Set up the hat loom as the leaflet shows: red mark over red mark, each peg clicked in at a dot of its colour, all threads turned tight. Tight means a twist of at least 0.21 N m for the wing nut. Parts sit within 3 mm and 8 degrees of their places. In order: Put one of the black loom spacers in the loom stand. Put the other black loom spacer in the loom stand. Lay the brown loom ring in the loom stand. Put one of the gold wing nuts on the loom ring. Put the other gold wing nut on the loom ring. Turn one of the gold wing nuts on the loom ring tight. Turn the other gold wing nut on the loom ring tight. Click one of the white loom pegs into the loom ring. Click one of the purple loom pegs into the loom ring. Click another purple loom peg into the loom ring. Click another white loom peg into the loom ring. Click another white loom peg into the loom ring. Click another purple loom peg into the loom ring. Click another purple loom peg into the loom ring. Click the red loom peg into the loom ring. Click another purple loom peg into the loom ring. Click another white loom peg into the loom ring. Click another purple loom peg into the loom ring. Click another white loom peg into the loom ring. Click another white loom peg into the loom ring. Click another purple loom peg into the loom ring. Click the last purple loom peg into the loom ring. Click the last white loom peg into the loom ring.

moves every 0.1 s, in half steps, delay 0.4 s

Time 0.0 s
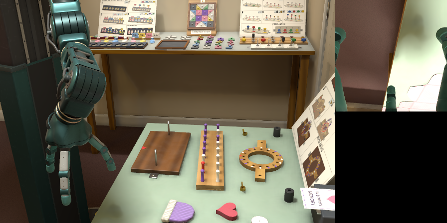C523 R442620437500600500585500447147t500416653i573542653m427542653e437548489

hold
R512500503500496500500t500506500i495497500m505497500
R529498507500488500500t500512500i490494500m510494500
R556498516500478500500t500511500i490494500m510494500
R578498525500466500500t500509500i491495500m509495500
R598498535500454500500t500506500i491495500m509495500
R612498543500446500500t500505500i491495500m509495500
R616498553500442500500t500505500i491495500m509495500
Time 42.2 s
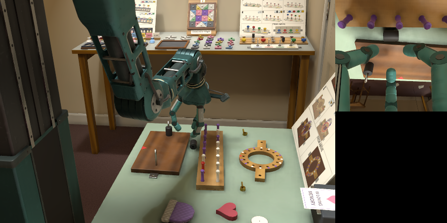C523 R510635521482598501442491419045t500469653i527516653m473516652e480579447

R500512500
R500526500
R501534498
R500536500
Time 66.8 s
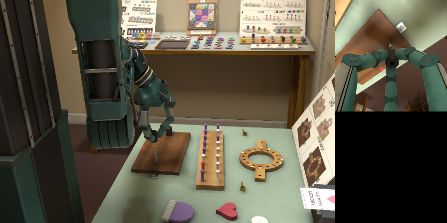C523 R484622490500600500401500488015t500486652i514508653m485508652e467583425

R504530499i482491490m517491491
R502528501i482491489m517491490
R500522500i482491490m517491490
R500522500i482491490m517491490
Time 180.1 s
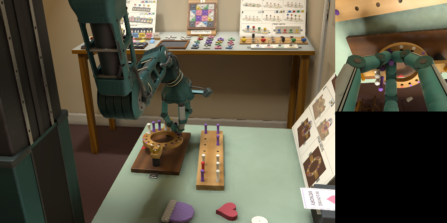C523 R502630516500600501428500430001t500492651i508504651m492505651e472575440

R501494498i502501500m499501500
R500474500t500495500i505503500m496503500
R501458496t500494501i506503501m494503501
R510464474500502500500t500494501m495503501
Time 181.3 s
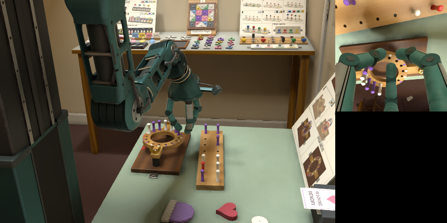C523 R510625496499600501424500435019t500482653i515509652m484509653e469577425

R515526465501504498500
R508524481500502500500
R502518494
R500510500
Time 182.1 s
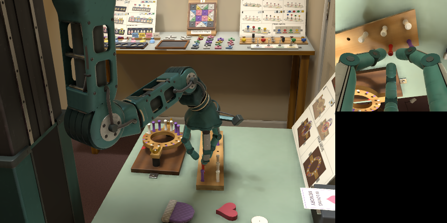C523 R517634477499600500420500440019t500482653i515509652m484509653e462576415

R500514500t500505500i496498500m504497500
R499528502t500505500m505497500
R499526502t500505500i496498500m505497500
R500518500t500505500i496498500m505497500
R500510500t500505500i496498500m505497500
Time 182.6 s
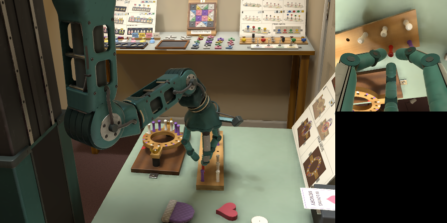C523 R517635477500600500420500440015t500484653i514508652m486508653e462576415

Rt500506500i495497500m505497500
Rt500504498i495497497m506497497
R500500500t500512493i485491490m516491489
R500490500t500519487i476486481m524486480
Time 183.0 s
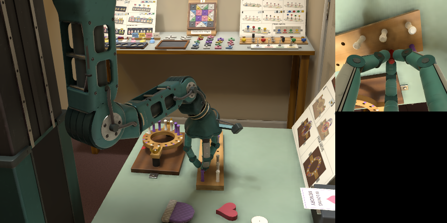C523 R517640477500600500420500440004t500490653i510506653m491505653e462576415

R497476503t500521486i474485480m526485479
R480466517500506500500t500520487
R462460537500512500500i475486481
R441460558500516500500
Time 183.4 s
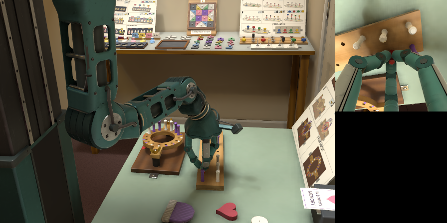C523 R517638477500600500420500440001t500492652i508505652m492504652e462576415

R429464571500518500500
R423466578500520500500
R421468577499520502500
R421468577499520502500
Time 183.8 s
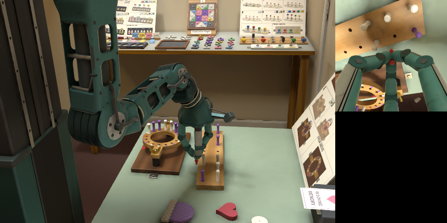C523 R509631485500600501416500446001t500492652i508505652m492504652e465577416

R424470576499520502500
R429478571499518502500
R436488561499514502500
R454506545499512502500
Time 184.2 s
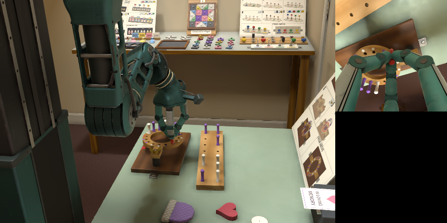C523 R492623502501600501409501459001t500492652i508505652m492504652e468576429

R471522529499510502500
R488528513
R497522503
R501512498
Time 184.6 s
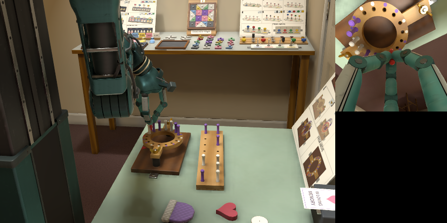C523 R479621515500600500404500471001t500492652i508505652m492504652e466574444

R501504498
hold
hold
R499504502
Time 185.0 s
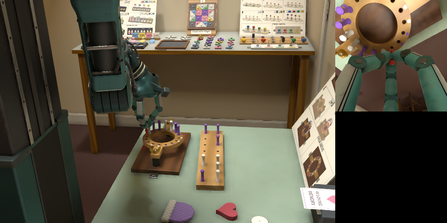C523 R477626516500600500404500473001t500492652i508505652m492504652e466573446

R499508502
R500512500
R501516498
R501522498
R501526498
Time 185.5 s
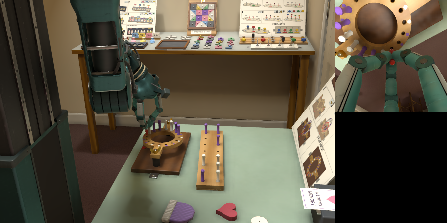C523 R477627517500600500404500473001t500492652i508505652m492504652e466573446

R499522496
hold
R501512498
hold
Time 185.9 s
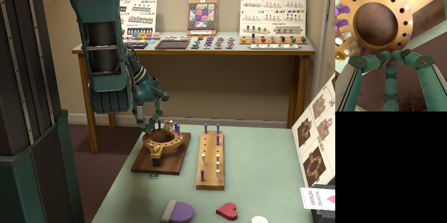C523 R477630517500600501404500472001t500492652i508505652m492504652e466573446

Rt500514492i481489487m520489487
R501508498t500505497i493496496m507496496
R501506498t500499500i501500500m499500500
R501504498t500499500
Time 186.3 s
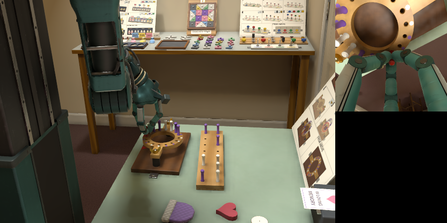C523 R477630517500600501404500473001t500492652i508505652m493504652e466573446

R501500498t500499500i501501500m499501500
R501496498t500498500i501501500m499501500
R501492498t500494500i505503500m495503500
R501474498t500492500i506504500m493504499
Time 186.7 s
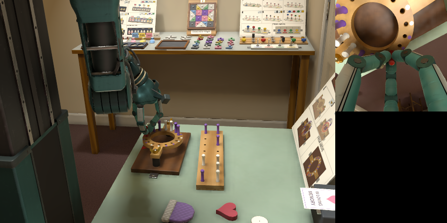C523 R477630517500600500404500473004t500490652i510506652m491505653e466573446

R504456501t500494500i504502500m495503500
R520452510
R542460521
R568482530
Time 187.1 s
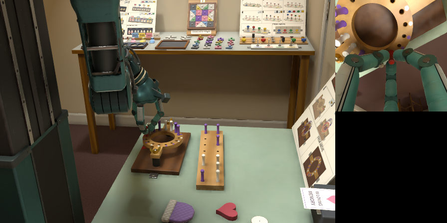C523 R477626516500600500404500473017t500483652i515509652m486508652e466573445

R589502538
R598512543
R600516544
R598518543
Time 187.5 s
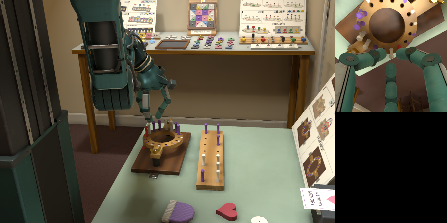C523 R488620521499600500404499473019t500482652i515509652m484509653e468572450

R595518540
R585522537
R572528532
R550536523
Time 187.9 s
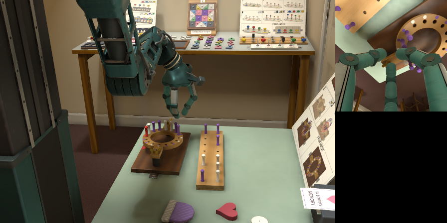C523 R507623529499600499404499473019t500482652i515509652m484509653e476567460

R528538512
R511530505
R501518502
R498510499
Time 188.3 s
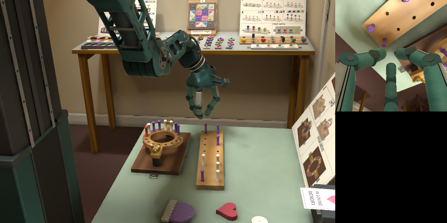C523 R523629536499600499404499473019t500482652i515509652m484509653e485559470

hold
hold
hold
R498514499t500504500i496498500m504497500
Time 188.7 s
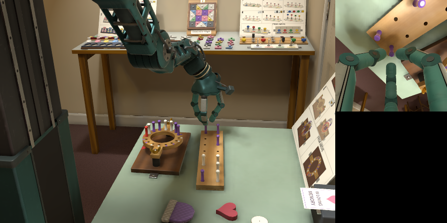C523 R525634537500600500404500472019t500482652i515509652m484509653e486558473

R498528499
R498528499t500504500m505497500
R498518499t500504500i496498500m505497500
R500508500t500504500i496498500m505497499
Rt500504500i496498500m505497499
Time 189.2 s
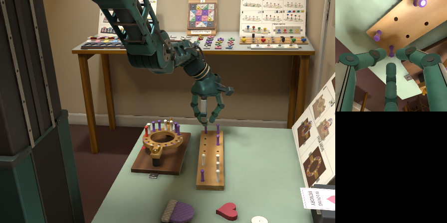C523 R524637537500600500404500473014t500485652i513508652m487508653e486557474

Rt500504500i496498500m505497500
Rt500504498i494497497m506497497
R500490500t500511493i485491489m516491489
R500476500t500519488i476486481m524486480
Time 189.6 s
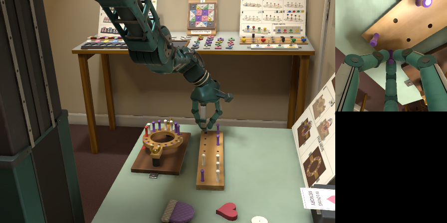C523 R524640537500600500404500472005t500489653i510506653m491505653e487555475

R496450499500496500500t500520487i476486480m525486479
R486432492500490500500t500519488i476486481m524486480
R463422479500488500500m524486481
R439424466500486500500i477486482
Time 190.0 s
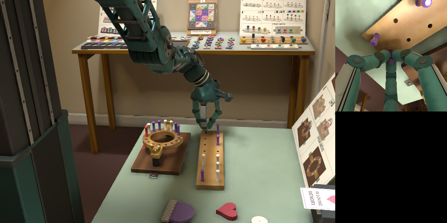C523 R524638537500600500404500473002t500490652i508505652m493504652e486557473

R419442456500484500500t500518489
R406462450498484501500
R403472447498484501500
R403474447498484501500
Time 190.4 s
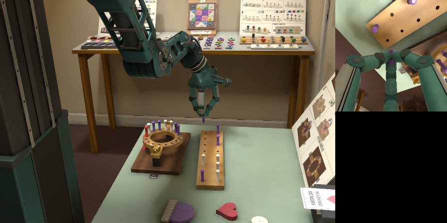C523 R517621533500600501406501465001t500491651i508505651m493504652e480565463

R401478446498486501500
R404488449499486502500
R419516456499486502500
R441546468498488501500
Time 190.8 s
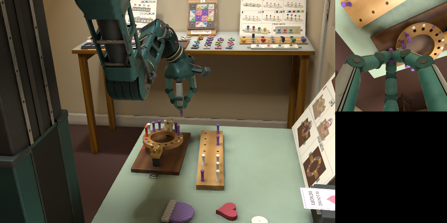C523 R496614522500600501411501454001t500491651i508505651m493504652e471572450

R466556482498490501500
R485552494499492502500
R496540499
R500526500
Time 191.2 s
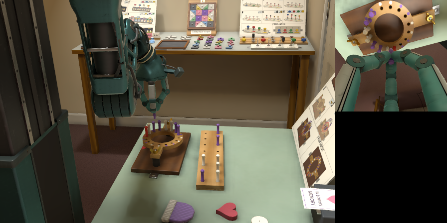C523 R480615513500600501416501446001t500491651i508505651m493504652e467575439

R501514498
hold
hold
hold
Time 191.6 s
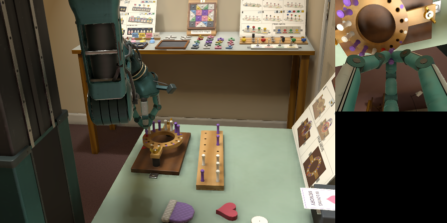C523 R477625512499600500418499442001t500491651i508505651m493504652e467576436

R498502501
R495506503
R498512501
R500518500
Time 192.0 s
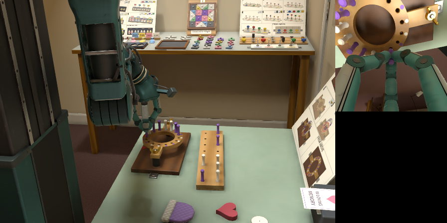C523 R477626511499600500418499442001t500491651i508505651m493504652e467576436

R501522498
R501526496
R501522496
hold
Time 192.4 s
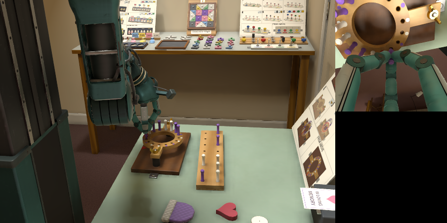C523 R477628512499600500418500442001t500491651i508505651m493504652e467576436

hold
R501508498t500514492i482489488m519489487
R501506498t500505497i494496496m507496496
R501502498t500499500i501500500m499500500
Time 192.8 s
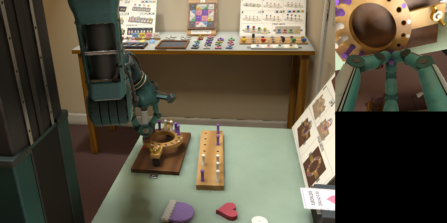C523 R477630512499600501418500442001t500491651i508504651m493504652e467576435

R501500498t500499500
R501498498t500498500i501501500m499501500
R501494498t500498500i501501500m499501500
R501476498t500495500i505503500m494503500
R503456497t500494500m493504499
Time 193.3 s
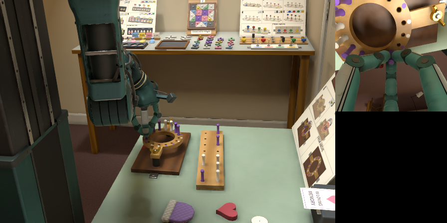C523 R477630512499600500418500442005t500489652i510506652m491505652e467576435

R523452486500506500500m493504500
R550464473500514500500t500498501i503501501m497502501
R577490456500518500500
R595514445500522500500
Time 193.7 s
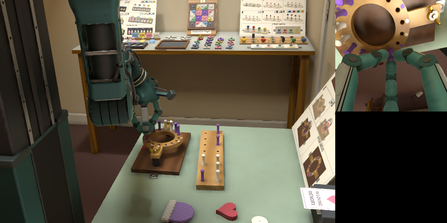C523 R478624511499600500418500443016t500483652i514508651m486508652e467576435

R603526439498522499500
R603528441499522498500
R593528446501522498500
R582528453501518498500
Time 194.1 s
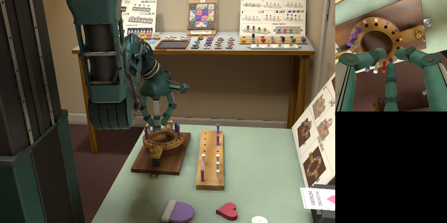C523 R492622502499600501412499453020t500482653i515509652m484509653e469576429

R563530464499514498500
R543532475499512498500
R522528488
R507518498
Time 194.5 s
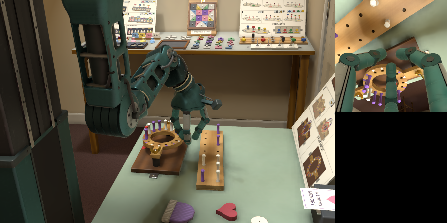C523 R513628491499600501405499468019t500482653i515509652m484509653e469577425

R500510500
hold
R498500499
hold
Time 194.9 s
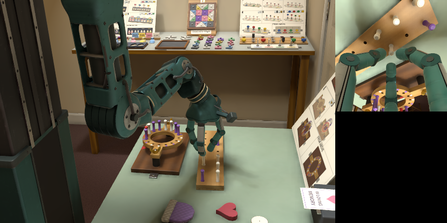C523 R519634487499600500404499473019t500482653i515509652m484509653e469577425

hold
hold
R500516500t500505500i496498500m505497500
R498528501
R499526502t500506500i496498500m506497499
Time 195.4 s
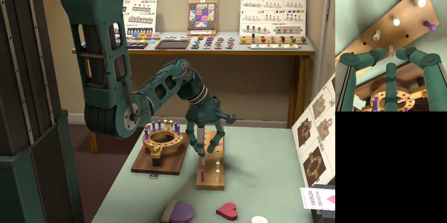C523 R518634487500600500404500473019t500482653i515509652m484509653e469577425

R500518500t500505500i496497500m506497499
R500510500t500505500i496498500m505497500
Rt500505500i495497500m504497500
Rt500504498i495497497m504497497
